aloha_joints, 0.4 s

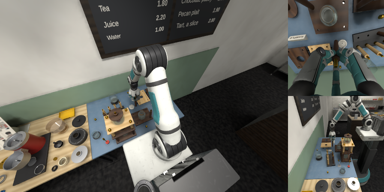R joints 1 33 111 1 35 -31, 555 -4 214, 0 1 -100, 88 48 1, 16, tips 0 -15 146, 14 -5 146, 9 12 146, -9 14 146, -16 -5 145. Torso joints 852. Base. Head -25 52. Camera 11 155 972, 56 -26 -79, -42 -91 0
[0.014, 0.580, 1.944, 0.017, 0.613, -0.533, 0.10, 0.000, -0.015, 0.146, 0.014, -0.005, 0.146, 0.009, 0.012, 0.146, -0.009, 0.014, 0.146, -0.016, -0.005, 0.145, 0.852, 0.000, 0.000, 0.000, -0.436, 0.907]

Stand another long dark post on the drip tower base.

[0.184, 0.528, 2.078, 0.002, 0.537, -0.699, 0.00, 0.000, 0.003, 0.135, -0.010, 0.003, 0.128, -0.006, -0.009, 0.128, 0.005, -0.008, 0.128, 0.008, 0.002, 0.128, 0.852, 0.000, 0.000, 0.000, -0.436, 0.907]
